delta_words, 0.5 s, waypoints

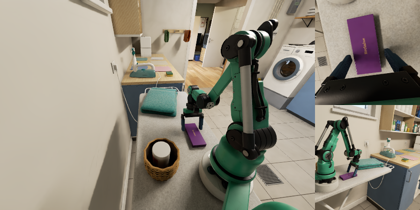R 165 381 376, 4 93 -37, -99 0 -11, 76. Camera 1288, 0 56 83, 100 0 0

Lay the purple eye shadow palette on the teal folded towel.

R down 10 close 26
